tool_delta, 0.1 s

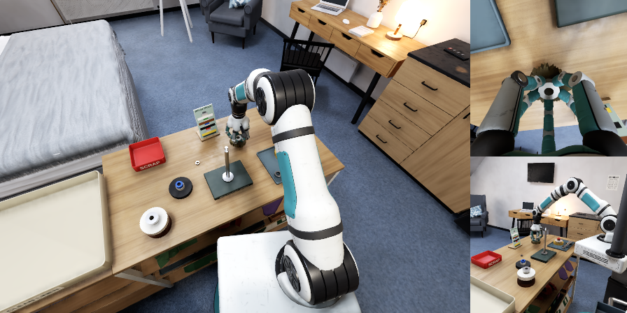R 17 746 661, 0 100 0, -76 0 64, 31, tips 0 -23 146, 22 -7 146, 15 20 146, -14 19 146, -22 -8 146. Base. Head -5 54. Camera 821, 0 81 59, 100 0 0

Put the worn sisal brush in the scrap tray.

R502501498500500500485t500513494i484504491m489485491r511484491l516507491 B500500500 E501500
